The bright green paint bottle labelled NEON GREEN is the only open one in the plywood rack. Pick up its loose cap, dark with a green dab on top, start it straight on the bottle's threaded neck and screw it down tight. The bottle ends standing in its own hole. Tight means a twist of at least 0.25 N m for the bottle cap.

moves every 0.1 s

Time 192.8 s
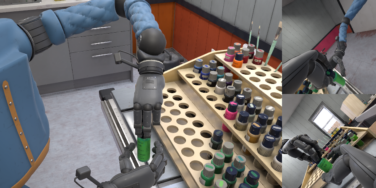C533 R504624380513500599599495487044t517517623i527580625m506576625r485576621e418610287 L504611383500598483505517598015t511474623i525442624m506442624r486457556e489561489

R488498485501508500500i500497500 L500498500500499500500t511462484i499517492m500518491
R488498485500508500500i500498500 L503498500499496500500
R489497486500507500500 L506498500499493499500
R490498486500507500500 L507499500499492499500t510461483i499518492m500516491
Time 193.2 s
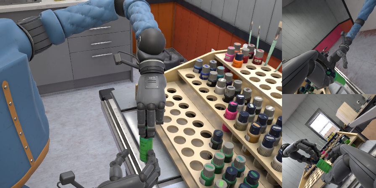C533 R500624373524500597597495476045t517516623i526578625m506577625r485578621e401633292 L506610383501598482498519598015t513474623i525441624m506442624r486457556e488561489

R491498485500507499500 L508498500499492499500
R492498485501508499500 L511498500498488500500
R490498483501509500500e475525524 L520498500497480499500
R489499484500509500500 L527498501497473498500e499496500
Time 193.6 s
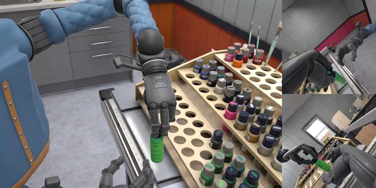C533 R497624365536500593593495464045t517516623i526578625m506577625r485578621e389644301 L514610383507598479475522594015t515474623i525441624m506443624r486457556e487559490

R493499490 L529498501496470498500e502503497
R498498496500502500500 L531498501495470498500e504507495
L535498504495469497500e505507493
R499499501 L536499507495469497500t509461483i498519491
